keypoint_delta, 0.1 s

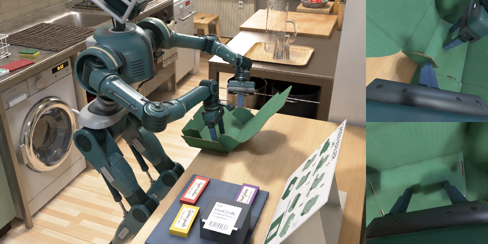R 123 865 1485, 20 98 -8, -37 0 -93, 79. L 221 816 1615, -12 74 -66, -99 -1 17, 0. Base. Camera 1682, -1 47 88, 100 2 0

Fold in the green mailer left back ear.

R501510499499500505496499497 L480502463523513510524513516
